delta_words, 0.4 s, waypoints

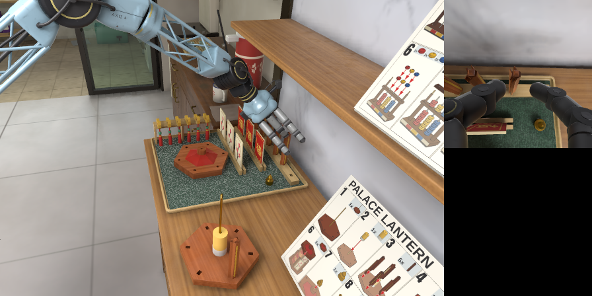R 219 568 953, 66 74 12, 24 -5 -97, 30, tips 0 -28 176, 30 125 157, 0 26 178, -30 125 157. Base. Camera 1533, 2 57 82, 100 -3 0

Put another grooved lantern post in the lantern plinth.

R right 24 down 36 away 6 tipnear 1 close 1t500500500i500500500m500500500r500500500 B500500500
